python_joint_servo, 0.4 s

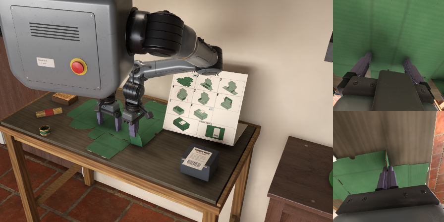R joints 59 22 -102 104 -70 -34 95, 306 -59 77, 2 4 -100, -95 30 0, 2. L joints 61 20 -104 81 -61 -24 131, 407 93 30, 1 0 -100, -31 -95 0, 94. Torso joints 571. Base. Camera -844 -468 927, 83 19 -52, 24 -97 2
right.servo_j([1.023, 0.392, -1.785, 1.808, -1.213, -0.597, 1.653])
right.gripper.move(0.002)
left.servo_j([1.062, 0.354, -1.818, 1.421, -1.063, -0.412, 2.279])
left.gripper.move(0.094)
torso.move(0.571)
base.move(0.000, 0.000, 0.000)

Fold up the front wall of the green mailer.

right.servo_j([1.023, 0.403, -1.780, 1.824, -1.181, -0.609, 1.631])
right.gripper.move(0.000)
left.servo_j([1.046, 0.345, -1.827, 1.406, -1.042, -0.421, 2.277])
